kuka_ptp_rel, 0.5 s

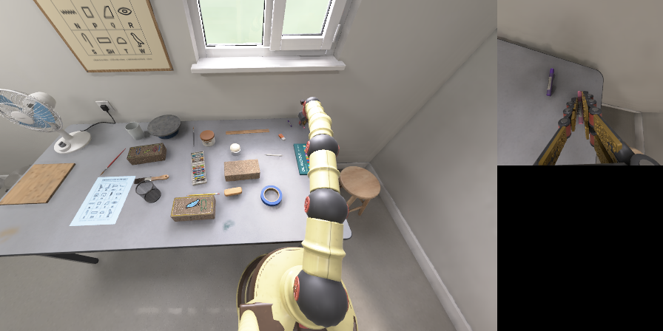R joints 14 67 9 30 -2 42 150, 993 -245 44, 50 -14 -85, 21 -94 28, 10. Torso joints 69. Base. Head -3 53. Camera 57 184 813, 60 -3 -80, -5 -100 0

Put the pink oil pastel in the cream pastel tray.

PTP_REL {A1 -6.73, A2 -17.33, A3 8.43, A4 16.28, A5 1.59, A6 -1.55, A7 -6.11}
GRIP(7.1)
